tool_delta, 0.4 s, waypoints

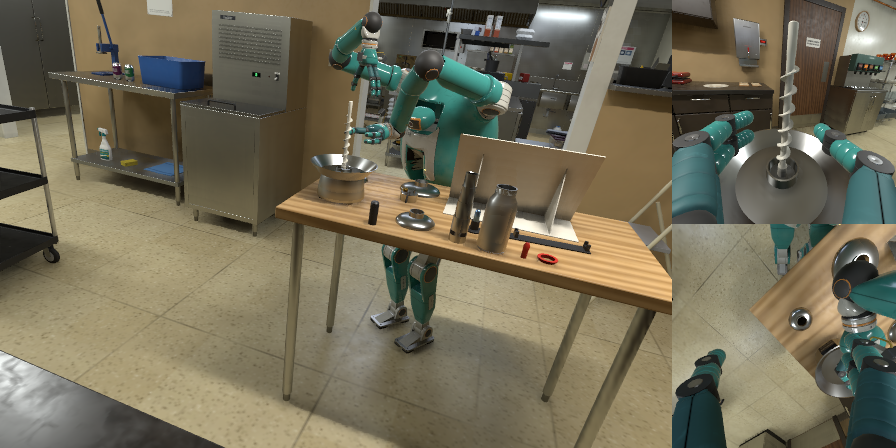R 125 159 1684, 0 100 0, 53 -1 -85, 126, tips 0 -75 146, 12 74 147, -12 74 147. L 105 284 1434, -65 0 -76, -76 -1 65, 66, tips 0 42 146, 12 -41 147, -12 -41 147. Base. Camera 1336, 4 40 92, 99 -10 0

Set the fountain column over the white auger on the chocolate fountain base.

R500500500 L520402501543484495501t500500500i500499500m500500500 B500500500
